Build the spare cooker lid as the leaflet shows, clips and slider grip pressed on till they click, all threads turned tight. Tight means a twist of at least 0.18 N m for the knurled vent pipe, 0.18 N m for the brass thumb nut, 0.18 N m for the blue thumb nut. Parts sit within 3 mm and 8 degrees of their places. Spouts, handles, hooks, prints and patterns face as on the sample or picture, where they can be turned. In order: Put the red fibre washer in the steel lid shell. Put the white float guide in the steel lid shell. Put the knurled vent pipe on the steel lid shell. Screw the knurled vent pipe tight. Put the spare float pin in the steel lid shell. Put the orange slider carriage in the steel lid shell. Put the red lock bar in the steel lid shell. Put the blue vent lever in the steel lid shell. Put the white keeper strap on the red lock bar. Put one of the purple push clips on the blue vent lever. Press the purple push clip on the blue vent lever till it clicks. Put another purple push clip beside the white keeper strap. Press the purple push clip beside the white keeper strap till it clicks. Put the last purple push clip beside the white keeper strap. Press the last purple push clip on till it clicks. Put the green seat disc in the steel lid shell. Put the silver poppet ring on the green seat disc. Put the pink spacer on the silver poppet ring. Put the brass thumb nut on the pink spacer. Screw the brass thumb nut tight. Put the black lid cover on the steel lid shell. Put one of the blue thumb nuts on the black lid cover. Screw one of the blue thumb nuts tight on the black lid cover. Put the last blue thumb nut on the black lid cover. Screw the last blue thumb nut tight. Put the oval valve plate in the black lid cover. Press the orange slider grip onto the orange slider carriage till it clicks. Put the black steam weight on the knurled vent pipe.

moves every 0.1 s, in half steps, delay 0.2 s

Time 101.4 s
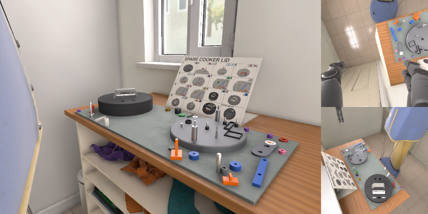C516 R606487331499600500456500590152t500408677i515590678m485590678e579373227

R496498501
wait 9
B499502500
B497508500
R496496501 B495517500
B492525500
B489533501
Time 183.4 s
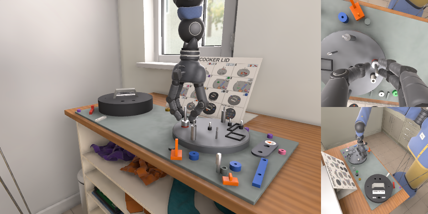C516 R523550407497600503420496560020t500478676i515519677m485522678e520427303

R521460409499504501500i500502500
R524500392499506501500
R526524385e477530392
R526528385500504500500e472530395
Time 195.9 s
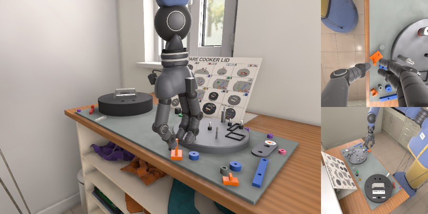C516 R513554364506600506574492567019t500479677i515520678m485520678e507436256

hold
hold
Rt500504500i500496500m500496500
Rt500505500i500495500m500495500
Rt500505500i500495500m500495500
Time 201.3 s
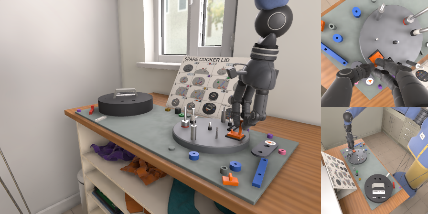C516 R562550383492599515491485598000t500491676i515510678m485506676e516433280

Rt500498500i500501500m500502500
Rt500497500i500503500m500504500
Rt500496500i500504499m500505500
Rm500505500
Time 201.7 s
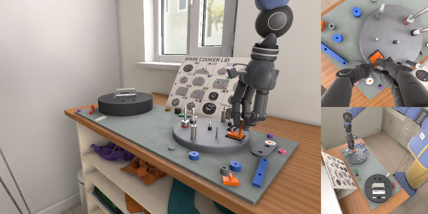C516 R562550384492599515491485598000t500489676i515512679m485505676e516433281

Ri500503500m500503500
Rt500499500
hold
R496494501t500499500m500502501
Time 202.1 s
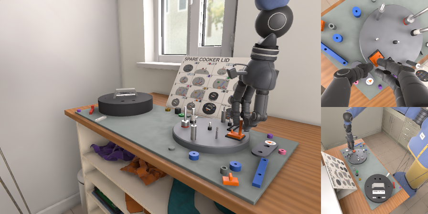C516 R562551383492599515491485598005t500486676i515515678m485511676e516433281

R496488501t500498500m500503501
R497480500m500504501
R499472501m500503501
R497468503t500499501e497484503
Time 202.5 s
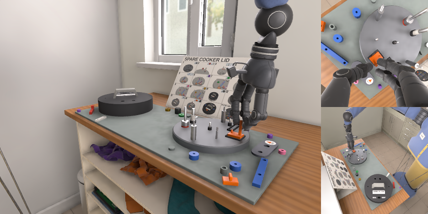C516 R562549384492599515491485598008t500484676i515516678m485513677e516432280

R496472501
R497484500
hold
hold
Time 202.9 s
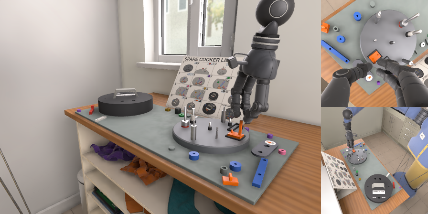C516 R562544384492599515491485598010t500483677i515516678m485515678e515429280

hold
R490480504t500492499i500508500m500509500
R478464512500498500500t500483499i500517500m500517500
R453466528499492499500t500476500i500524500m500525500
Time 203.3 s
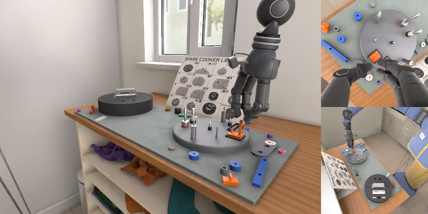C516 R562544383492599515491485598011t500483677i515516678m485515678e515429280

R424478545500488497500t500473500i500527500m500528500
R402490560500484497500t500473500i500528500m500529500e505492523
R391498565500482500500t500472500i500528500m500528500e509494536
R384500569500480500500t500474500i500529500m500528500e510494543
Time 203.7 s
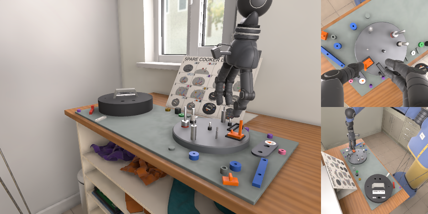C516 R550538391493599514485485598064t500456677i515542678m485542678e515426281

R381502569500480500500t500474500i500527500m500523500e511496550
R381502569500480500500t500473500i500525500m500523501e513498554
R382502570500480500500i500514500e514502561
R382502570501480501500t500491500i500510499m500511500e511496570
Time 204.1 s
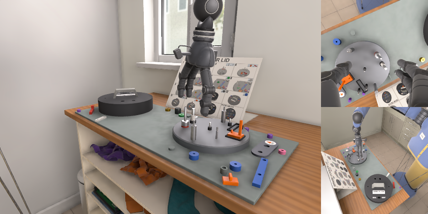C516 R526539405492599512470486594130t500423677i515576679m485574679e517424290

R384502569501480501500t500497499m500506499
R384500569501480499500
R382502570501480499500t500499499e506500588
R381502569501480501500e502498595
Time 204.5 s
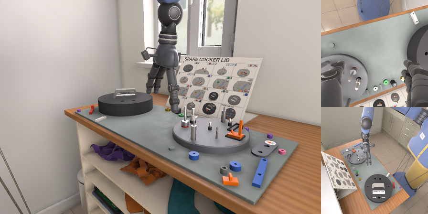C516 R501540421491599511457486589152t500409677i515590678m485589679e519422306

R382502570501480501500e499500600
R384502569500480500500e496502606
R382502568501480499500e490502609
R384500569503482500500e483502610
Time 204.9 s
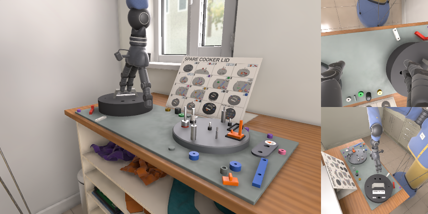C516 R475541436490599510444486581152t500408676i515590678m485590678e520420328

R382502568501482501500e477502613
R382502568500480500500e471506618
R381502569501480499500e466506618
R382502570503480500500e457504615
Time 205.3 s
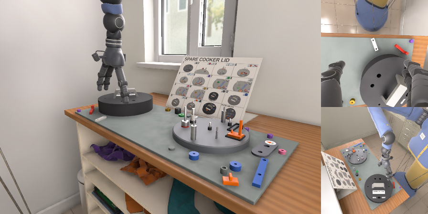C516 R451542451489599509432486572152t500408676i515590678m485590678e516419355

R384502569503480500500
R385502568503480500500
R388506565501482499500e443512609
R399514557501484499500e445514596
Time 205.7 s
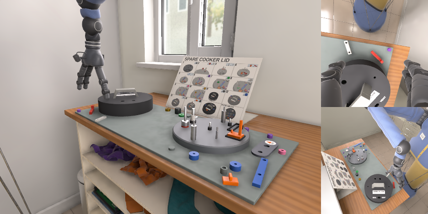C516 R426542466489599508422486561152t500408676i515590678m485590678e506419382

R418522547501486501500e454518574
R450532528501492501500
R478534512
R496522501
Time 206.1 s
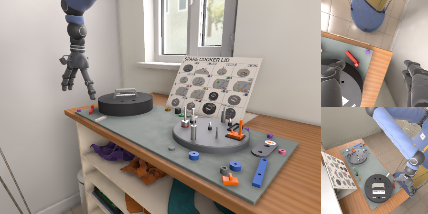C516 R406546478488599507416487552152t500408676i515590678m485590678e493422404

hold
R499498499
hold
R497502500
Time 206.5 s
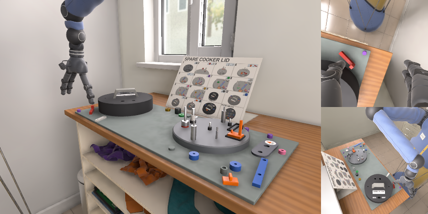C516 R405551478488599507415486552152t500408676i515590678m485590678e492426407

R497516500
R499530501
R499530501
R497524500
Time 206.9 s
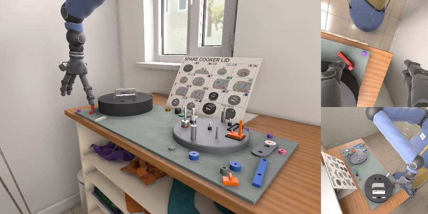C516 R405553478488599507415486552152t500408676i515590678m485590678e492427408

R492512500
R486502502
R476498504
R469498505
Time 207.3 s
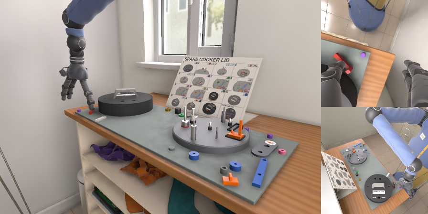C516 R404558478488599507415486552152t500408676i515590678m485590678e492431409

R466498505
R467498506
R474500505e487498515
R483498502
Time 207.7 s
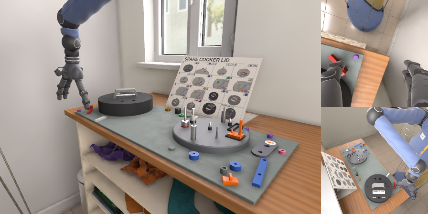C516 R398557480488599507415486552152t500408676i515590678m485590678e489432413

R492490500
R496482498
R499476499
R497474500
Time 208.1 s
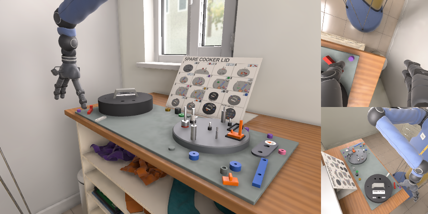C516 R395557480488599507415486552152t500408676i515590678m485590678e486431416

R497482500
R499492499500498500500
hold
hold
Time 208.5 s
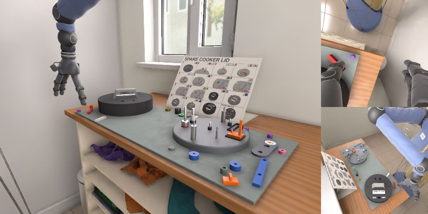C516 R395552480488599507415486552152t500408676i515590678m485590678e486428415

R497500500
hold
R497500500
R499500499
R499500499
hold
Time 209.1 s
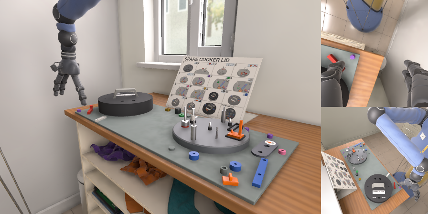C516 R395553480488599507415486551152t500408676i515590678m485590678e486428415

hold
R510498499
R523498501
R534500498
R538504497
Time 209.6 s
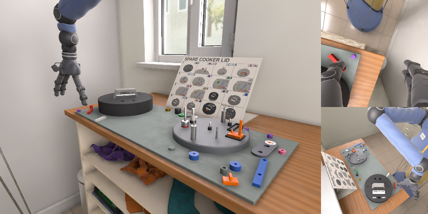C516 R397553480488599507415486551152t500408676i515590678m485590678e487428414

R537506498
R530510499
R518514499
R510518499e504506496
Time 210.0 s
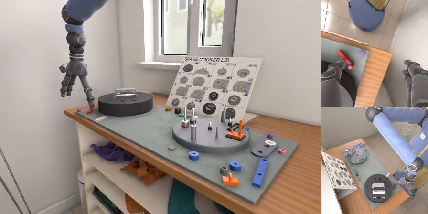C516 R405554480488599507415486551152t500408676i515590678m485590678e491429409

R503516500e499504501
R499512501e501510501
R496508501
R492504500
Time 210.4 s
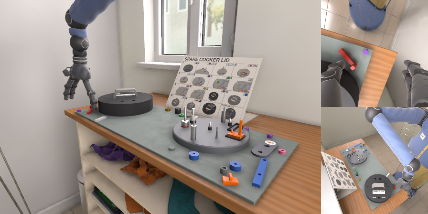C516 R407558480488599507415486551152t500408676i515590678m485590678e492430408

R487502498
R483498497
R482498498
R479498498
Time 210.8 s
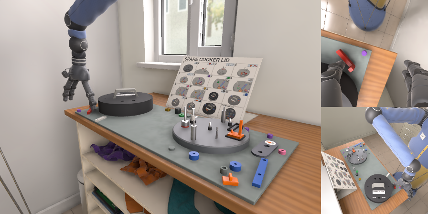C516 R406559479488599507415486551152t500408676i515590678m485590678e492432409

R479498498
R479498498
R482498498
R486498500
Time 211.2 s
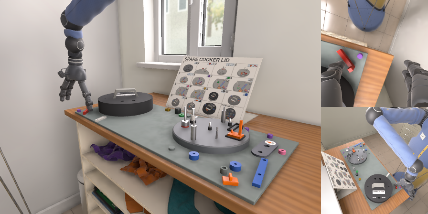C516 R402559479488599507415486551152t500408676i515590678m485590678e490432411

R492498500
R496494498
R499486499
R501478499
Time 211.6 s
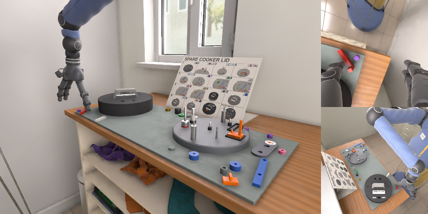C516 R400559479488599507415486551152t500408676i515590678m485590678e489432413

R500470500
R497466500
R496478498
R497492500
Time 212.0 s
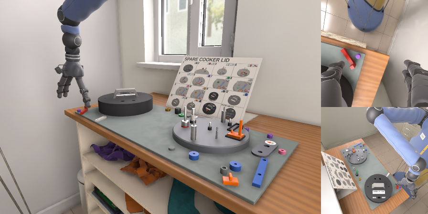C516 R400554479488599507415486551152t500408676i515590678m485590678e490430411

hold
hold
R503498497499502499500t500505500i500495500m500496500
R507498496t500513500i500487500m500488500e503494494
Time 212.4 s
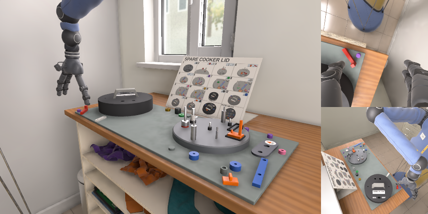C516 R400552479488599507415486551152t500408676i515590678m485590678e489428411

R510498496500502497500t500513500e500488494
R513498496500502497500t500511500i500489500m500490499e506496492
R514498495497502497500t500507500i500489500m500490499e504496493
R516498496497504497500t500506500i500488500m500489500e504496493
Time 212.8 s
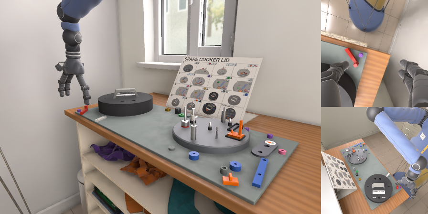C516 R402552478490599507416487552135t500421677i515578678m485579679e489427411

R516498496t500505500i500488500m500488500
R516498496499502496500t500506500i500488500m500488500
R517498495499504496500t500507500i500488500m500488500
R517498495497504497500t500508500i500488500m500488500
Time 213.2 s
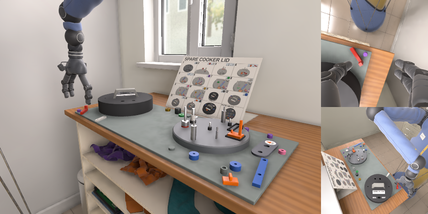C516 R406552477491599506417489554115t500428677i515565678m485566678e490426409

R517498495497504497500t500509500i500488500m500488500
R516500496t500509500i500488500m500488500
R513500496500502497500t500509500i500488500m500488500
R513500496499502496500t500509500i500488500m500488500
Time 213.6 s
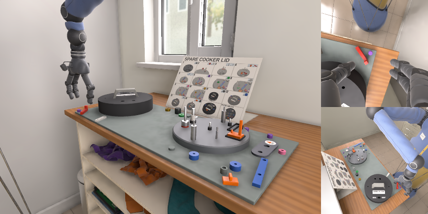C516 R410552476494600504418492557091t500437677i515550678m485552678e491425408

R511500497497502497500t500509500i500488500m500488500
R509500497499502499500t500510500i500488500m500488500
R507500496499502499500t500512500i500488500m500488500
R507500496499502499500t500512500i500488500m500488500
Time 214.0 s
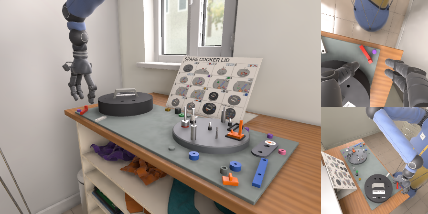C516 R413552475495600503419494558067t500448677i515537678m485538678e491424407

R506500497499502499500t500512500i500489500m500488500
R504502499t500512500i500495500m500495500
R503502500t500513500i500496500m500495500
R501502499t500513500i500498500m500497500
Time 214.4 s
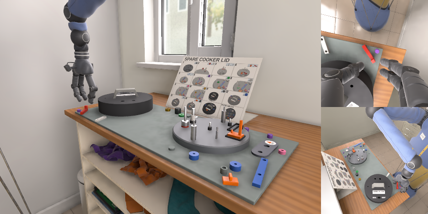C516 R415553475496600503419495559039t500462677i515523678m485524678e492424406

R500502500t500501499i500497499
Rt500503499i500495499m500495499
R497500500i500499500m500499500
Rt500507499i500498499m500497499
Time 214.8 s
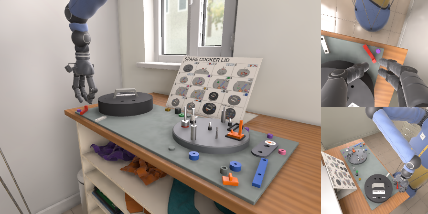C516 R416554475496600503419495559025t500473677i515520678m485521678e492424406

Rt500509498i500496499m500496499
Rt500510497i500494498m500494498
Rt500498501i500502501m500502501
Rt500497502
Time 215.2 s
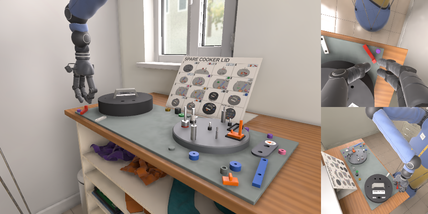C516 R416554474496600503419495559015t500480675i515517677m485517677e492425406

Ri500505502
hold
R500498500
Ri500501500
hold
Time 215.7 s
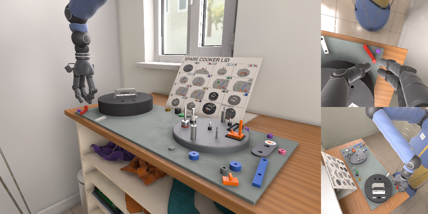C516 R416554475496600503419495559019t500478676i515519678m485519678e492425406

R497498500
R497506500
R496522501
R496532501
R497530500e497514508
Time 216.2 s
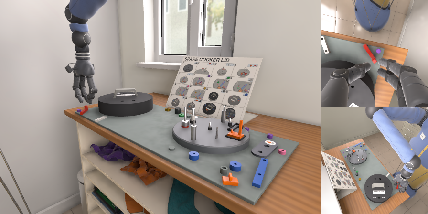C516 R416554474496600503419495559019t500478676i515520678m485519678e492425406

R497518500e497506506
R497506500e501508501
R499500499e506510497
hold
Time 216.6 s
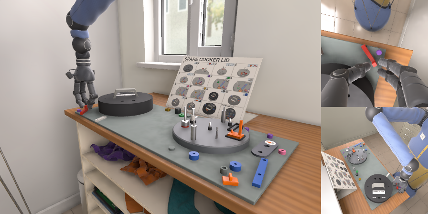C516 R416561475496600503419496559019t500478676i515520678m485519678e492428408

hold
hold
Rt500504500i500495500m500495500
Rt500505500
Ri500495500m500494500
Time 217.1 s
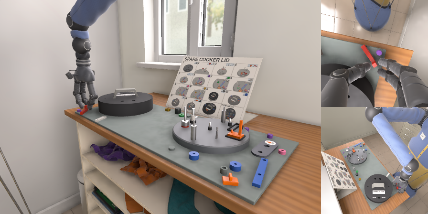C516 R416561474496600503419495559019t500478676i515520678m485519678e492429408

Rt500505500i500494500m500494500
Rt500505500i500494500m500494500
Ri500494500m500494500
Rt500501499i500498499m500499499
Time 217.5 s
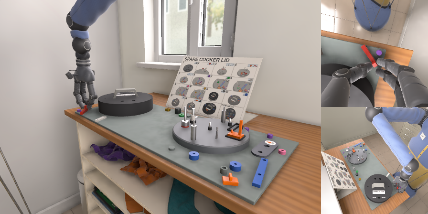C516 R416561475496600503419495559008t500483676i515515678m485514678e492429408

Rt500505497i500495497m500497498
Rt500510495i500491495m500494496
Rt500513494i500489495m500492496
R497496500t500511495
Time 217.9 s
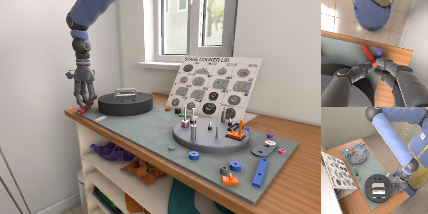C516 R416561475496600503419495559003t500485676i515513679m485509678e492429408

R497484500t500510496i500488495
R500468500t500509497
R510446493500492500500
R524432485500482500500i500487495
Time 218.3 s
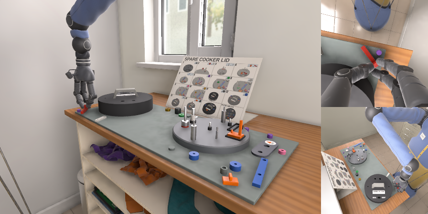C516 R416560475496600503419495559000t500488675i515513678m485503674e492428408

R557438468500468500500e530444430
R588456453500454500500e545448405
R606472443500446503500e552466392
R613484439500446503500e551476391
